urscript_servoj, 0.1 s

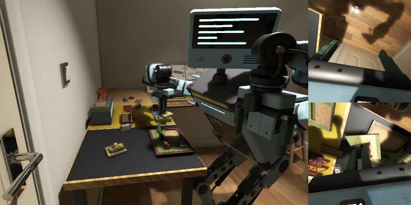R joints 136 48 -71 133 113 -104 64, 362 -186 120, 0 0 -100, -41 91 0, 11. L joints 36 116 30 114 127 -104 36, 368 394 231, 0 0 -100, 0 100 0, 110. Torso joints 256. Base. Camera 753 689 442, -35 -89 -28, -93 36 0
servoj([2.3773, 0.8427, -1.2479, 2.3169, 1.9742, -1.8116, 1.1254]) # right
rq_move(229) # right
servoj([0.6314, 2.0197, 0.5252, 1.9899, 2.2094, -1.8100, 0.6218]) # left
rq_move(0) # left
set_torso([0.256])
set_base([0.000, 0.000, 0.0000])

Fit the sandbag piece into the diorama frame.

servoj([2.3875, 0.6932, -1.2764, 2.2698, 1.9550, -1.7828, 0.9079]) # right
rq_move(255) # right
servoj([0.6299, 2.0164, 0.5223, 1.9930, 2.2069, -1.8072, 0.6224]) # left
set_torso([0.258])
